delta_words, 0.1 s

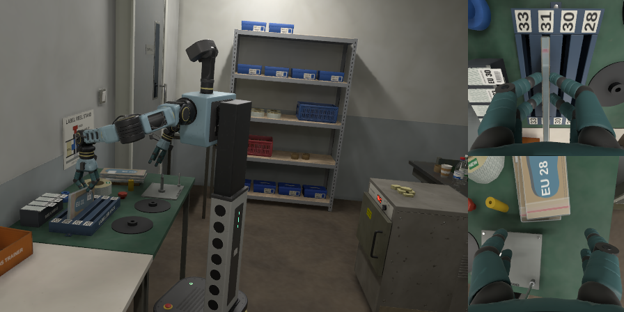R -386 591 2061, -37 92 -13, -1 14 99, 112, tips 19 -66 131, 19 66 131, -19 67 131, -19 -66 131. L -586 593 1580, 0 100 0, 100 0 -7, 6, tips 18 11 131, 19 -12 131, -19 -11 131, -19 11 130. Base. Camera 1533, 2 25 97, 100 -8 0

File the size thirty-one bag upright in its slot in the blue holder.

R right 1 away 1t500500500i500501500m500500500r500499500 L right 2 down 12 tipaway 0 close 6t500489495i500518492m500516493r500486494 B500500500
